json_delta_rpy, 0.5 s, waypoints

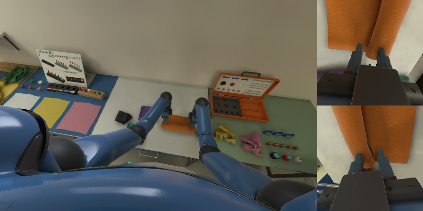R 487 -171 848, -26 6 -96, 97 0 -26, 33. L 493 28 848, -27 -6 -96, -96 0 27, 33. Base. Head 10 58. Camera 99 12 1688, 52 9 -85, 17 -98 0

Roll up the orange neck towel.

{"right": {"position": {"x": -14.8, "y": -3.9, "z": 23.3}, "rotation": {"roll": 3.8, "pitch": -13.1, "yaw": -1.0}, "grip": 0.40}, "left": {"position": {"x": -15.0, "y": 4.2, "z": 23.1}, "rotation": {"roll": -3.6, "pitch": -13.3, "yaw": 0.9}, "grip": 0.40}, "base": {"forward": -0.1, "left": 0.0, "turn_left": 0.0}, "head": {"pan": 0.1, "tilt": 0.0}}
